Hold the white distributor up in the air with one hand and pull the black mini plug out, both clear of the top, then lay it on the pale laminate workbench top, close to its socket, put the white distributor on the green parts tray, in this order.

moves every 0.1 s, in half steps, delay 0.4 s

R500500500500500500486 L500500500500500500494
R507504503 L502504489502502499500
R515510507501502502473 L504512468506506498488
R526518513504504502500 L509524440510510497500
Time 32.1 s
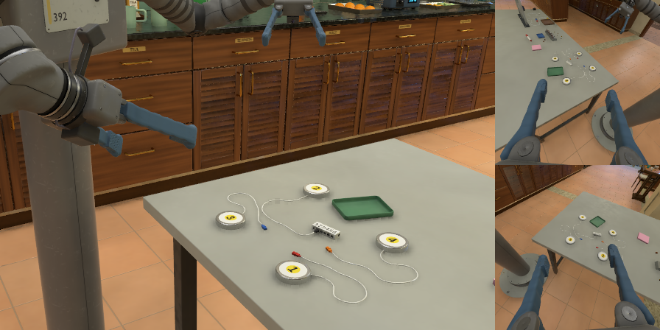C523 R468574443550556567587471459124e356557415 L528561592498549413400504504124e459562679

R537526518505506504460 L512534413514514495494
R546532524505506504473 L515540396515518494500
R553536526506508505500 L516544391517520493500e592460464
R558538530506508505486 L516546388519520492494e597476443
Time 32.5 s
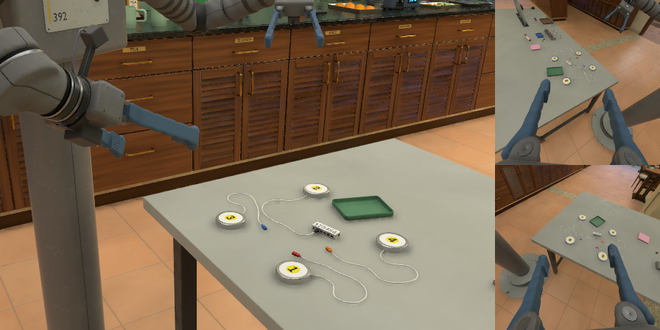C523 R469574444550556567587472459120e356557415 L528562590497551414400505506112e460562679

R562542532506510505500 L517546385519520492500e598502423
R565544533508510504486 L519548381519520492494e596520403
R566546534508510504500 L518550377519520492500e592528388
R568546533509510506486 L517552375521520492494e590528378
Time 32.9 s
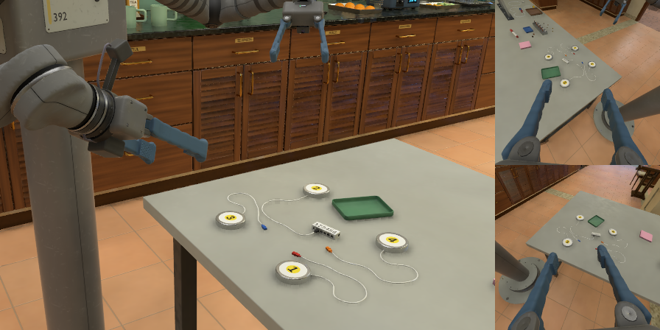C523 R476580448550555567586476455078e362562417 L531568574490559420402506517102e472555676

R568546533506512505500 L516552374521522492500
R568546533506512505486 L517552375521522492494
R569546535506512505500 L517554375520522491500
R569546535507510507488 L515556376520522491495
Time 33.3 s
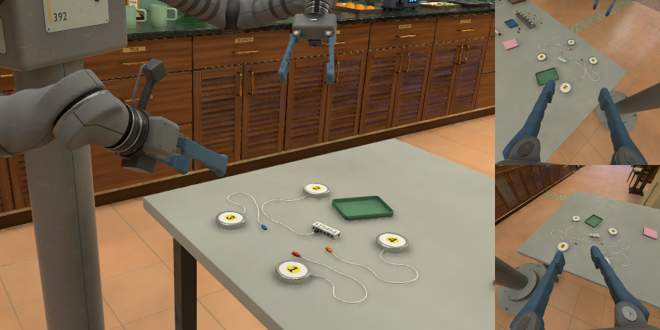C523 R487587453552553567584480450051e371568420 L534576555483567428405507529090e487556662

R569546535507510507500 L517558378520522491500
R569548535507510507500e557532538 L517560378520520491500
R569548535506512505500 L516562381520520491500
R568546533506512505500 L514566382522522489500
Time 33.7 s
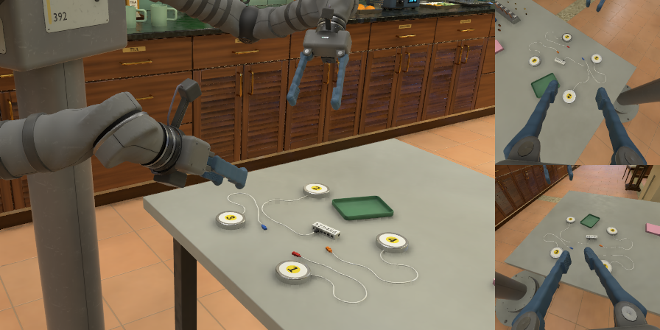C523 R498594458554552566582486445024e380573424 L537585535478576439409507541078e501559641

R565544533506512505500 L516568384522522489500
R561542530506510505500 L514572388520522491500
R558540530506508505500 L513576393520520491500
R553536526505508504500 L511578401519518492500
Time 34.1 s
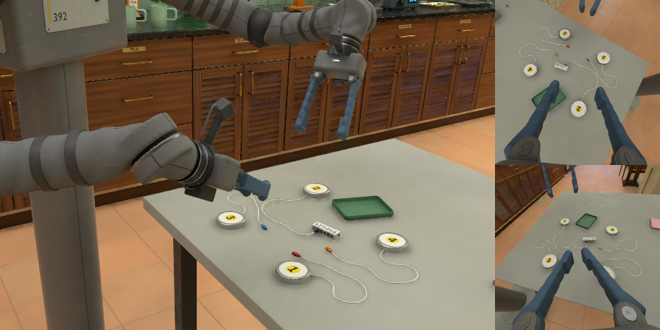C523 R509602464555552566580491440018e389578430 L539595516474583451415505553077e509557618

R546530524505508504500 L508578414513512494500
R538526519 L504574433508508494500
R532522517504506502500 L500566456
R524518513 L499554471
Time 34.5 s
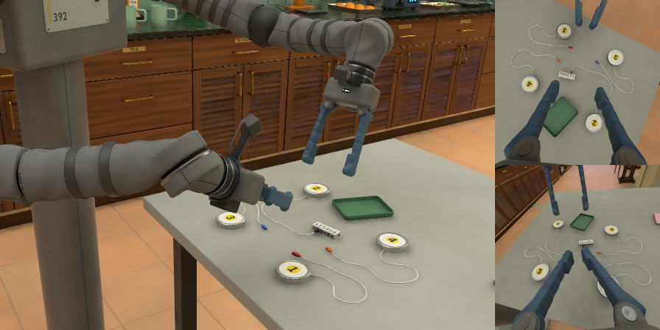C523 R518608469556551565577497436018e398581436 L542606498472589464423501564077e511552592

R515512507 L500534486
L500518493
R503502500
hold
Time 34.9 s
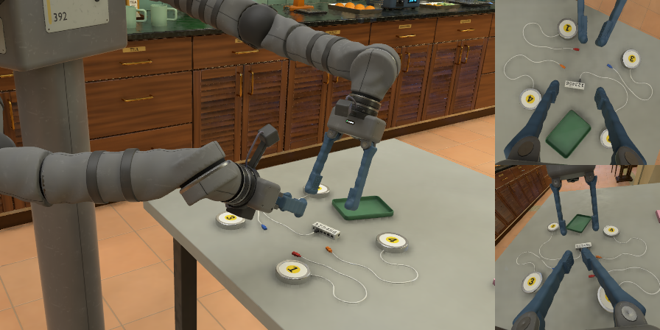C523 R525613473558550565575499434018e404582441 L542618488472591470426499568077e507549571

hold
L498516497
L495532493500500500496
L491546491
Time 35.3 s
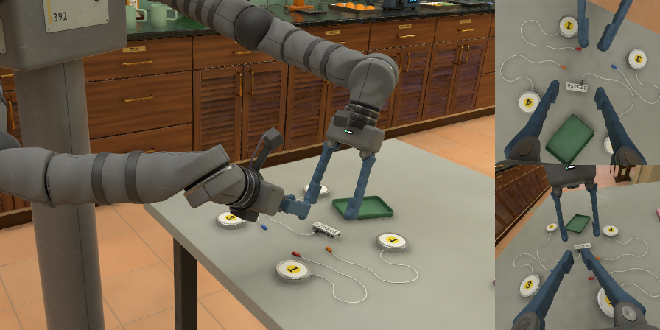C523 R526614473558550564574500433018e405583442 L542621486473591470426500567077e505550567

L493548493500500500493
L494542495
L498532497
L499520498
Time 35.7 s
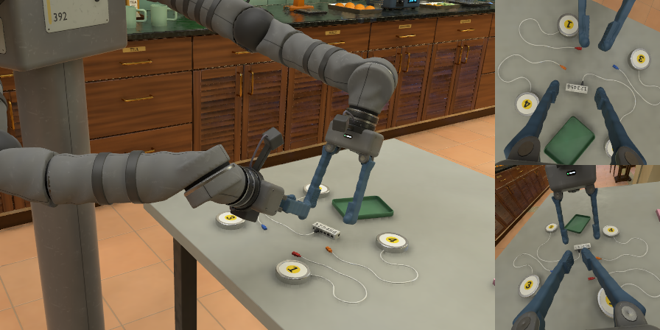C523 R526614473558550564574500433018e405583442 L542624486473591470426500567077e504551566

L499512498
hold
hold
L502500499
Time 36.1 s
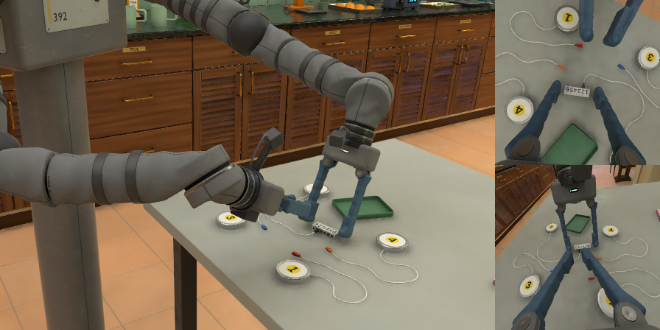C523 R526614473558550564574500433018e405583442 L541630485472591470426500567070e501552562

L502500499500500500460
L500500500500500500460
L500500500500500500460
hold
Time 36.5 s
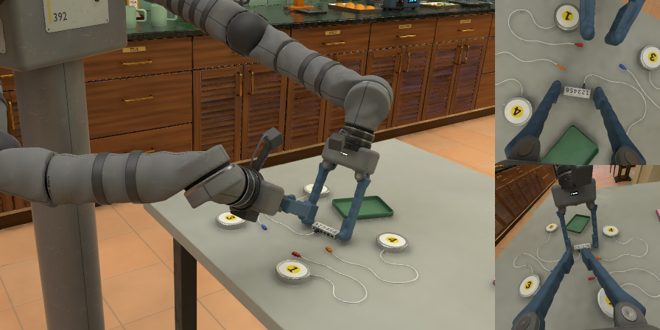C523 R526614473558550564574500433018e405583442 L541631485473591470426500567070e501552561

hold
L500500500500500500460
L500500500500500500490
L500500500500500500490
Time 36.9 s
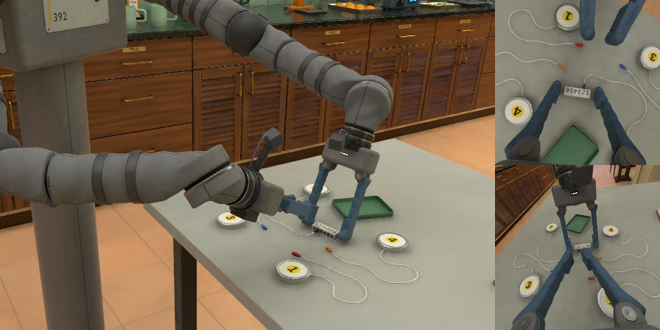C523 R526614473558550564574500433018e405583442 L541631485473591470426500567069e500552561

L500500500500500500490
hold
L500500500
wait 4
L500488500
L501474502
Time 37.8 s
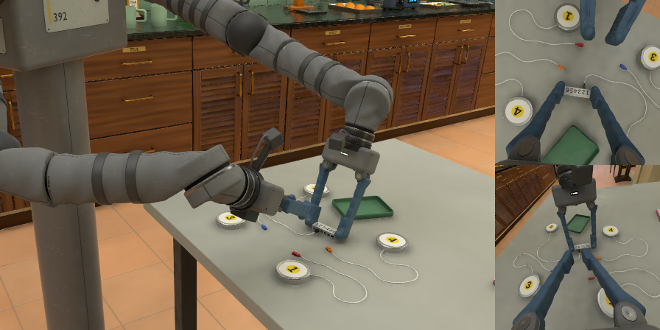C523 R526614473558550564574500433018e405583442 L541631485473591470426500567054e500552561

L502452503
R501500502 L503438505e521494534
R509502509 L503432505500500503500
R519504521500500500497 L506434508
R530508532 L507442510
R538510539 L507452510
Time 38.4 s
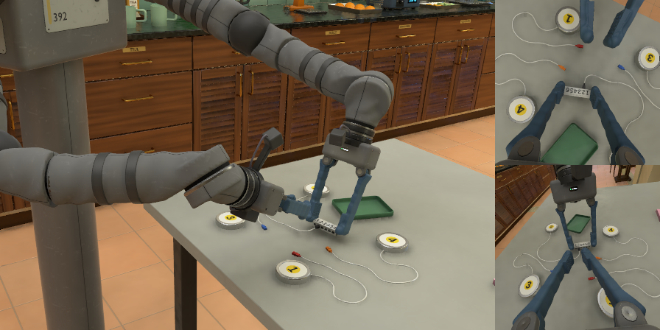C523 R526614473558550564574500433018e405583442 L541628485473592470426500567054e502552563

R537508538 L503470505
R532508531498502501497
R519506521
R510504510
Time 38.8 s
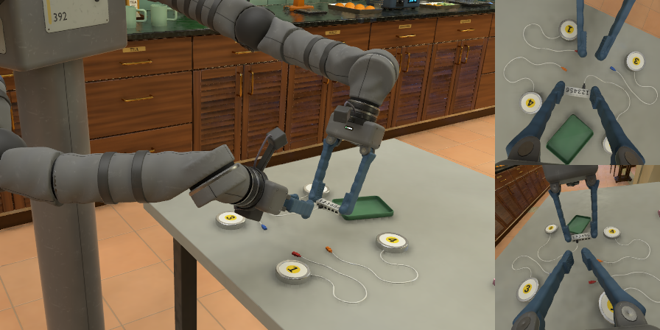C523 R528614476558550564574500433018e407583444 L542618486473591470426500567054e505550568

hold
hold
hold
hold
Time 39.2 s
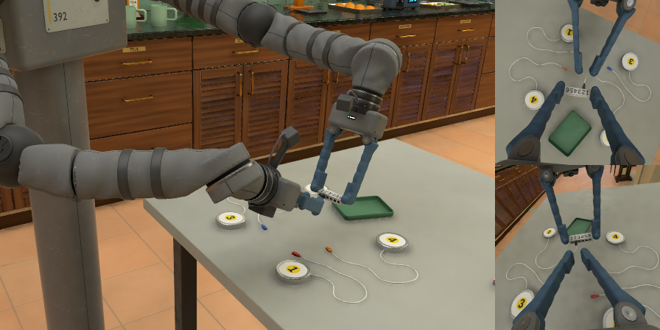C523 R534616481558550564574500433015e412583447 L543614487472591470426500567054e506548569

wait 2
R511504512503500500497
R521508522503500500497
R526508530
R524506527
R517504517
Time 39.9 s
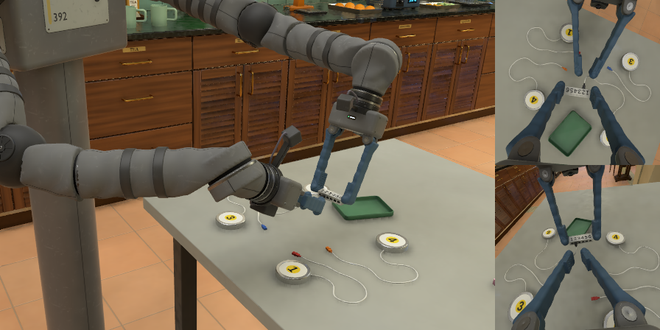C523 R534616482559550563574500432015e413583447 L543614486472591470426500567054e506548569

hold
R505502507
R502500503
hold
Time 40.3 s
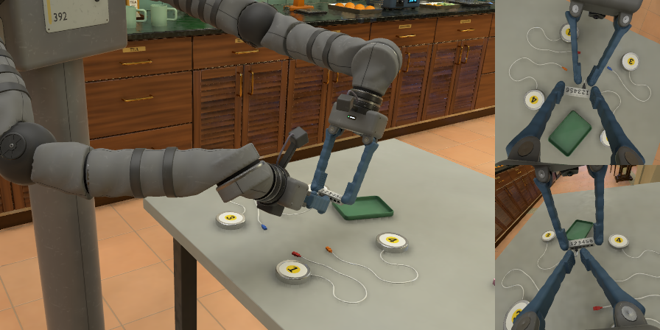C523 R537617485558550564574501433012e416583450 L543614487472591470426500567054e506548569

R500500503500500500496
hold
hold
R501500502
R501500502500500500495
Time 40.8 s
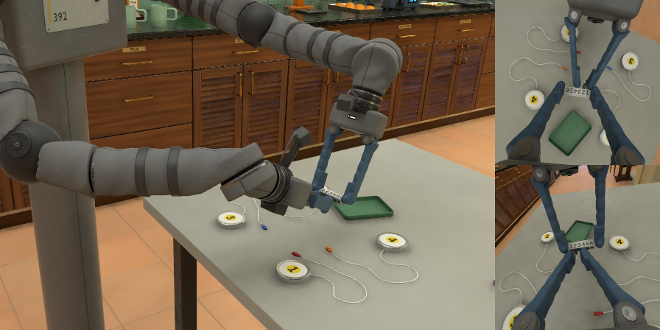C523 R539617486558550564574501432012e417582451 L543614487472591470426500567054e506548569

hold
hold
hold
R498500497
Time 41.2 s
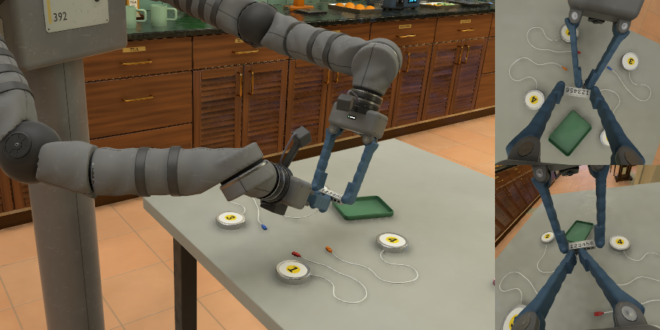C523 R538617487558550564574501432006e417583451 L543614487472591470426500567054e506548569

R493500493500498500500
R490500490
R489500488
R489500488
R488500486
R488500486
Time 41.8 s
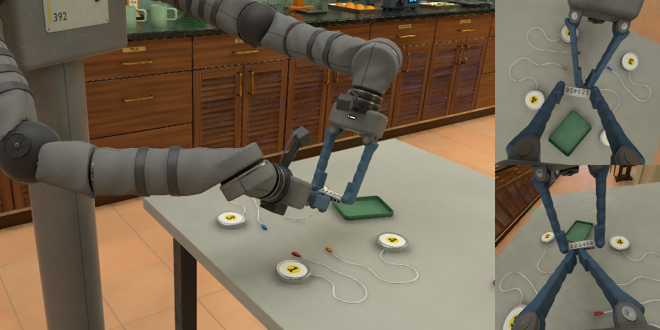C523 R538617486558550564574501432004e417582451 L543614486472591470426500567054e506548569

R487502485
R488500486
R490500490
R494500492
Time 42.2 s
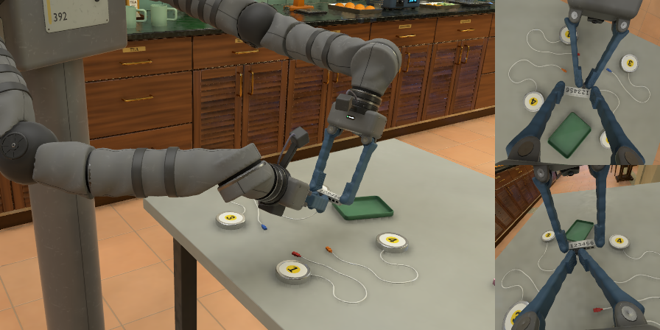C523 R537617485558550565574501433004e416582450 L542614486471591469426500567054e506548569

hold
hold
hold
R499502506490500510500 L518500514500490500500
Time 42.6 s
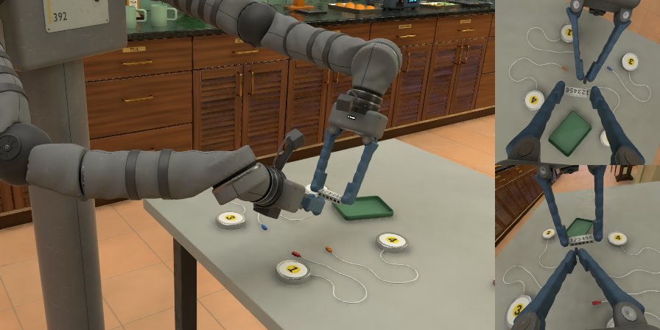C523 R535617483558550564574500433004e414583449 L543614486472591470426500567054e506548569

R496506512479500519500 L535500532500480500500
R499510523471500528500 L558504554500468500500
R504516529468500530500 L573508568500460500500
R509516533466500531500 L580514575499454498500
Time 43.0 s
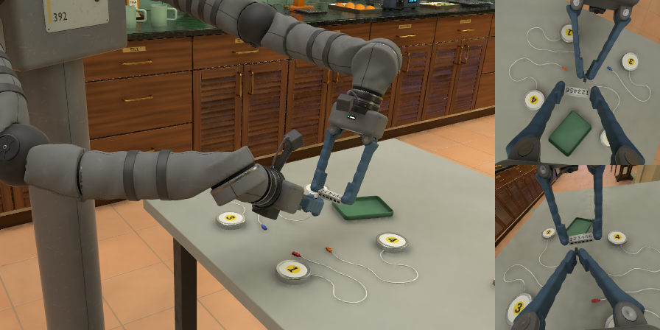C523 R535617482558550564574501433004e414583449 L543614486472591470426500567054e506548569

R511516534466498531500 L584518578499452498500
R513516532464500533500 L582522574499454498500
R513516532463500531500 L575522567500458500500
R512518531463500531500 L561520555502464499500
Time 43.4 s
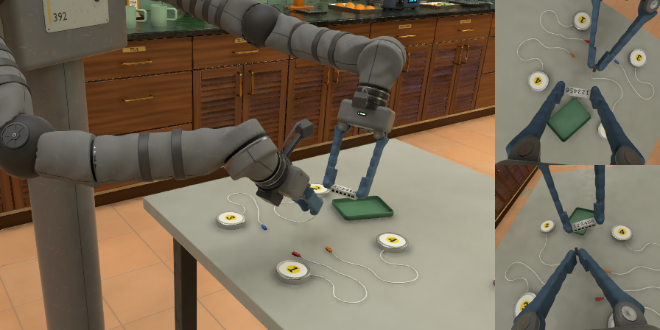C523 R535619486550566556574501433004e418578447 L552615495478591466416500554054e509550576

R514516530465500530500e578462572 L546518544502472499500e498516526
R517512524467498526500e568500614 L528512526
R511516519472500522500e553526641
R503522518476500522500e544526638 L506502505
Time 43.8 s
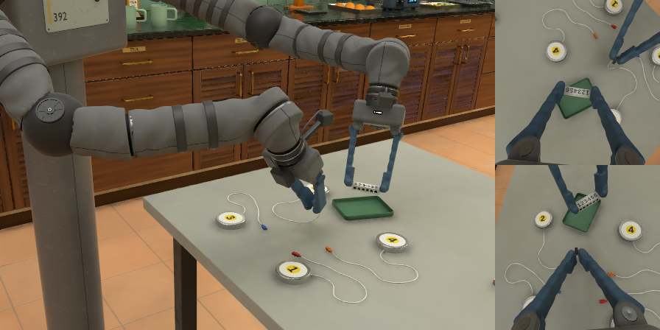C523 R537622492536583542574501433004e429571450 L564618506487591461405500531054e510552587

R497532517476502522500e540502612 L501502502500498500500
R501536519476502522500
R503536518480500517500
R504532512
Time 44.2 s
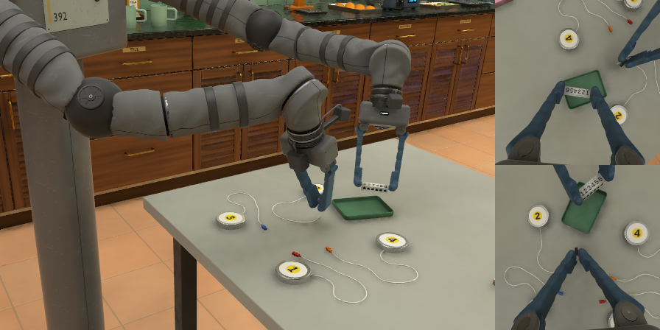C523 R539624495524593527575500434004e440568465 L569620511491591460402500522054e510554590

R501526504
R501516502497500500512
hold
R500504500500500500500
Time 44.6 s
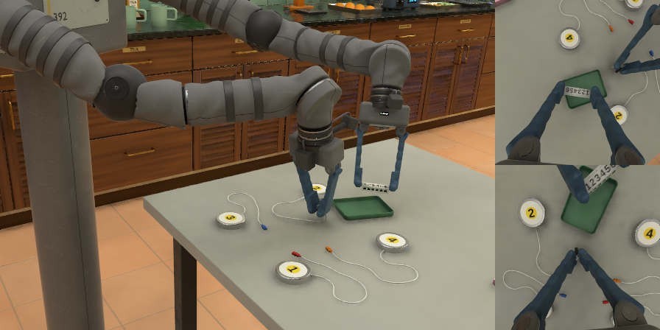C523 R539629498513598516574501433004e447566481 L569620511492591460402500521054e510554590

R500502500
hold
hold
hold
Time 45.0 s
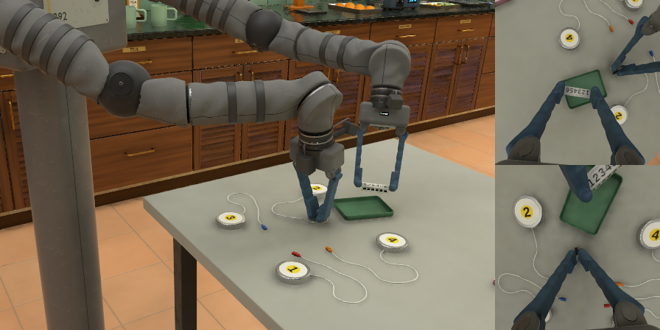C523 R540632499513598514574500433004e448564483 L569620511491591460402500521054e510554590

hold
hold
hold
hold
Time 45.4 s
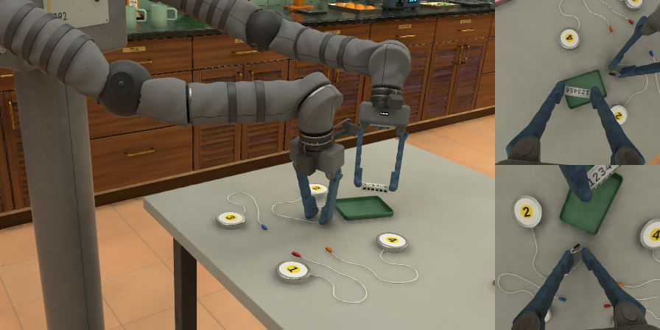C523 R540632499512598514574500433018e448564483 L569620511491591460402500521054e510554590

hold
hold
hold
hold
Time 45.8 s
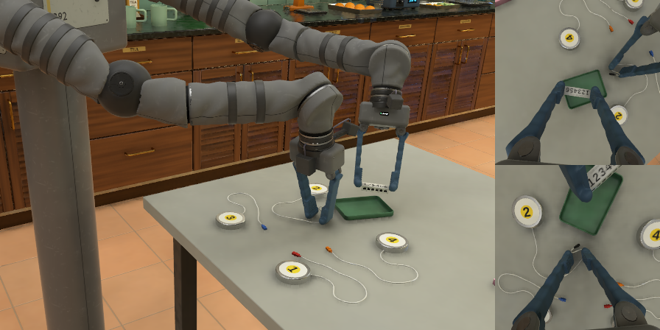C523 R540632499512598514574500433018e448564483 L569620511491591460402500521054e510554590

R499490498
R495478496
R493462493e489518505
R489454488e488526525
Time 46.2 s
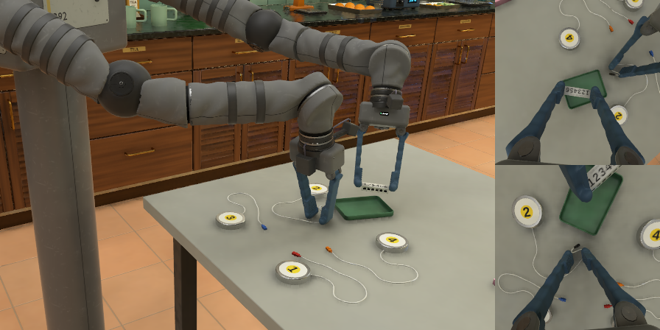C523 R540632499512598514574500433018e448564483 L569620511491591460402500521054e510554590

R488452486e491526539
R487458485e493522542
R489470488
hold
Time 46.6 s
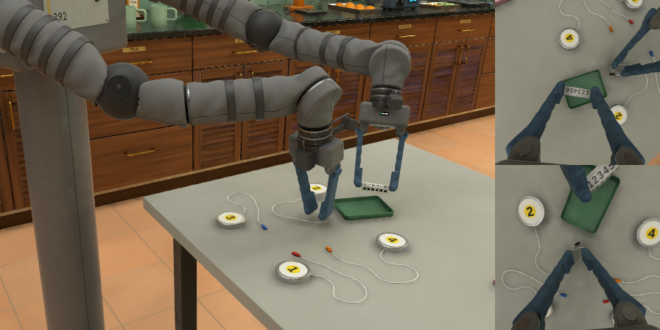C523 R539628498513598514575500433018e447565483 L569620511491591460402500521054e510554590

hold
hold
R500500500
hold
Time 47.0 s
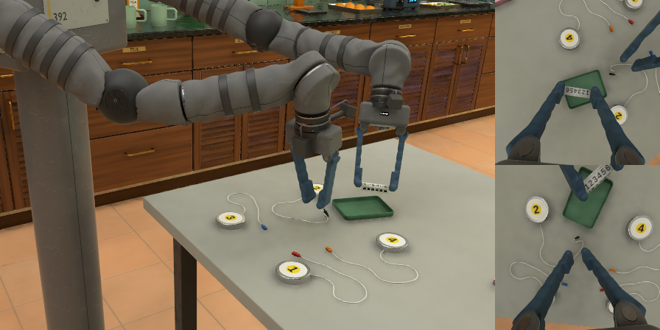C523 R537622496513598515574500433018e446569488 L569620511491591460402500521054e510554590

R503500508502500499500
R505500521504500495500
R511504536507500493500
R514510547509500491500
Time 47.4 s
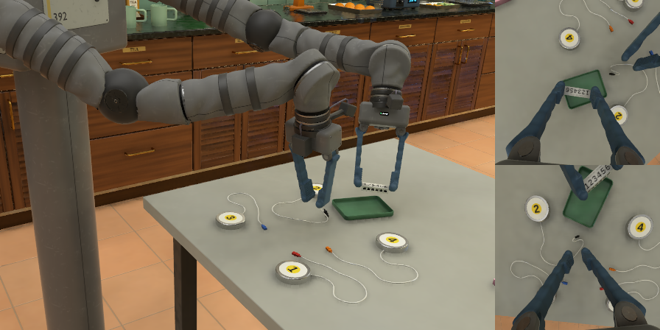C523 R537621496512598514574500433018e446569489 L569620511491591460402500521054e510554590

R514514547510500490500
R511520539509500491500
R505524528507500493500
R498526518
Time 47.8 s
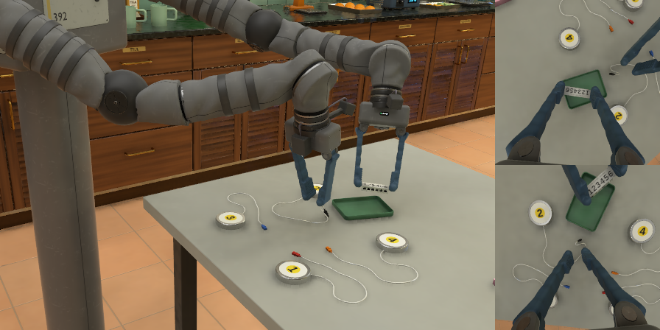C523 R538622499515598516574500433018e446570490 L569620511491591460402500521054e510554590

R492528513
R489528508
R491526504
R494522502
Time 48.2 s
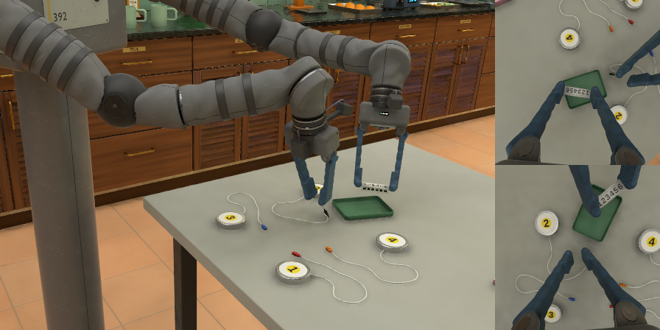C523 R539625505519596521574500433018e444572492 L569620511491591460402500521054e510554590

R496518501
R498512501
hold
R500504500
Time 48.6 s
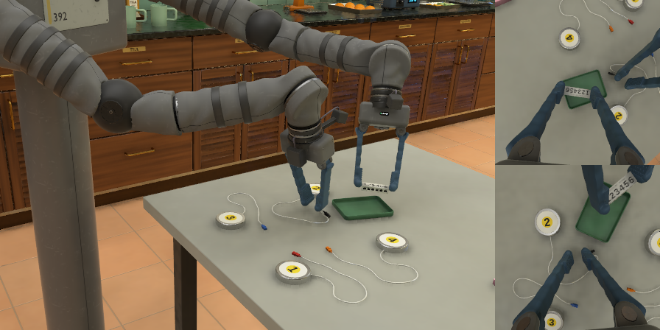C523 R538629507520596521574500433018e442575493 L569620511491591460402500521054e510554590

R500496500502500499500
R499484498
R497468495507500495500
R491454491510500490500
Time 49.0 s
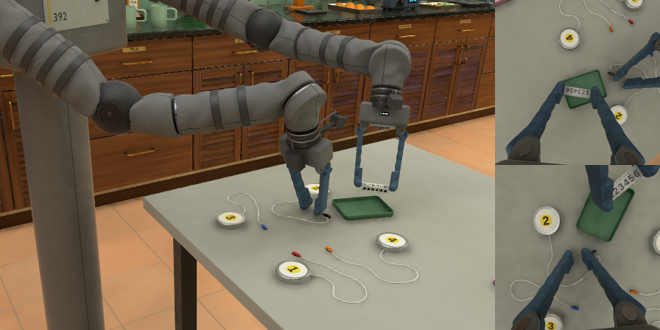C523 R537631507520596521574500433018e442576493 L569620511491591460402500521054e510554590

R484450484515500487500
R481454479515500487500
R483464480512500489500
R488480486
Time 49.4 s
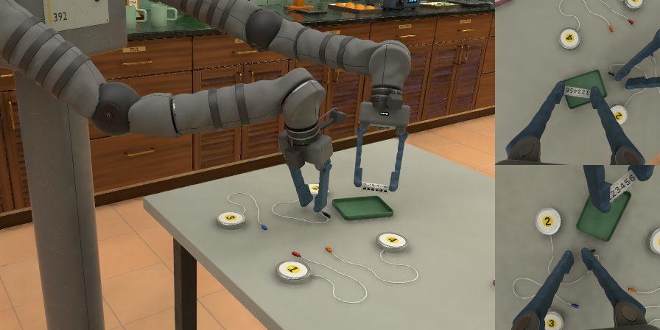C523 R537628507521595523574500433018e441577493 L569620511491591460402500521054e510554590

hold
R499498498502500499500
hold
hold
